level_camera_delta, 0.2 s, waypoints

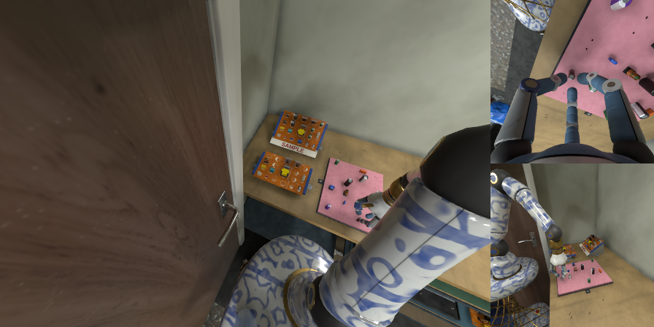R 444 631 215, -1 100 0, 43 0 90, 19, tips 0 -18 146, 15 9 147, -15 9 146. Base. Camera 677, 0 81 59, 100 0 0

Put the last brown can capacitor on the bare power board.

R500513500500500500499t500500500i500500500m500500500 B500500500
